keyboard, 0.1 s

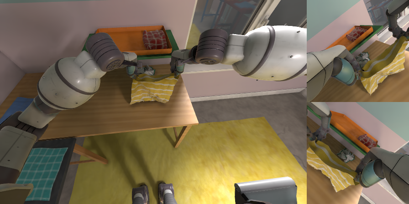R 116 403 473, -4 99 10, -30 -11 95, 0, tips 21 53 151, 28 70 154, 6 67 153. L -104 403 455, 2 99 11, -11 11 -99, 0, tips 23 -55 150, 29 -75 154, 6 -71 153. Base. Head -6 54. Camera 749, 0 81 58, 100 0 0

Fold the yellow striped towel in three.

R> a7 r11 s4 L> a8 r11 s4
